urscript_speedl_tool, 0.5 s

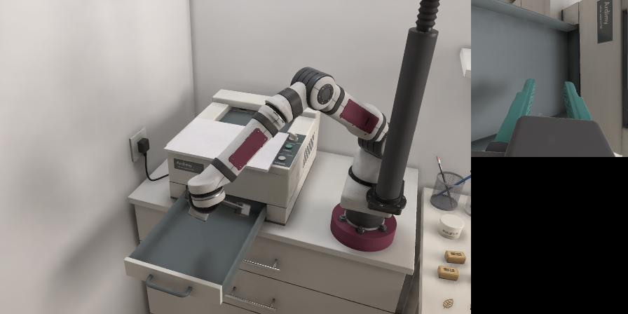R -74 622 815, -9 70 70, 39 -63 68, 36. Camera 779, 0 51 86, 100 0 0

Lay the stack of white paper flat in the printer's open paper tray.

speedl(in_tool([0.007, 0.150, 0.062, -0.55, -0.36, -0.24]), a=5)
rq_move(141)
